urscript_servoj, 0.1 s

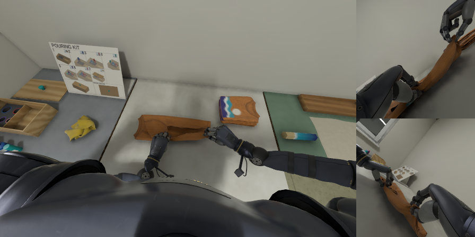R joints 51 67 -110 121 -108 -27 154, 357 -103 84, 34 58 -74, 38 64 67, 0, tips 16 41 123, 24 56 125, 7 55 124, -10 43 56, -22 42 51. L joints -14 39 -62 116 -89 -55 105, 338 93 30, 73 -15 -67, -66 14 -74, 0, tips 15 -37 126, 21 -52 126, 4 -52 126, -13 -47 122, -28 -49 109. Torso joints 744. Base. Head 8 60. Camera 116 9 638, 49 7 -87, 14 -99 0
servoj([0.8863, 1.1694, -1.9118, 2.1089, -1.8891, -0.4680, 2.6883]) # right
rq_move(255) # right
set_thumb([0.016, 0.041, 0.123]) # right
set_index([0.024, 0.056, 0.125]) # right
set_middle([0.007, 0.055, 0.124]) # right
set_ring([-0.010, 0.043, 0.056]) # right
set_little([-0.022, 0.042, 0.051]) # right
servoj([-0.2393, 0.6893, -1.0792, 2.0262, -1.5570, -0.9680, 1.8246]) # left
rq_move(255) # left
set_thumb([0.015, -0.037, 0.126]) # left
set_index([0.021, -0.052, 0.126]) # left
set_middle([0.004, -0.052, 0.126]) # left
set_ring([-0.013, -0.047, 0.122]) # left
set_little([-0.028, -0.049, 0.109]) # left
set_torso([0.744])
set_base([0.000, 0.000, 0.0000])
set_head([0.1409, 1.0487])

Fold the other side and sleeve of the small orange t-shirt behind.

servoj([0.8874, 1.1842, -1.9302, 2.1034, -1.9295, -0.4861, 2.7202]) # right
set_thumb([0.017, 0.052, 0.118]) # right
set_index([0.022, 0.050, 0.122]) # right
set_middle([0.006, 0.049, 0.122]) # right
set_ring([-0.011, 0.042, 0.056]) # right
set_little([-0.021, 0.042, 0.051]) # right
servoj([-0.2507, 0.6948, -1.0833, 2.0366, -1.5664, -0.9755, 1.8233]) # left
set_thumb([0.017, -0.059, 0.117]) # left
set_index([0.020, -0.039, 0.121]) # left
set_middle([0.005, -0.045, 0.123]) # left
set_ring([-0.013, -0.046, 0.122]) # left
set_little([-0.028, -0.050, 0.109]) # left
set_base([0.000, 0.000, -0.0003])
set_head([0.1428, 1.0471])
